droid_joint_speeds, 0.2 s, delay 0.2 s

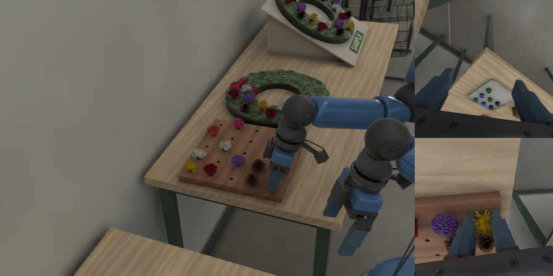R joints -13 9 98 -8 -95 32, 531 -139 790, 23 -8 -97, 34 94 0, 28. L joints -14 1 127 -5 -110 12, 454 137 887, 30 0 -95, 0 100 0, 94. Torso joints 636. Base. Camera 716 800 1618, -2 -81 -58, -99 8 -7

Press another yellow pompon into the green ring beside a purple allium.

[0.33, -0.20, 0.62, 0.05, -0.37, -0.28, 0.72, -0.01, 0.00, 0.00, 0.00, 0.00, 0.00, 0.00, 0.000, 0.000, 0.000, 0.00]
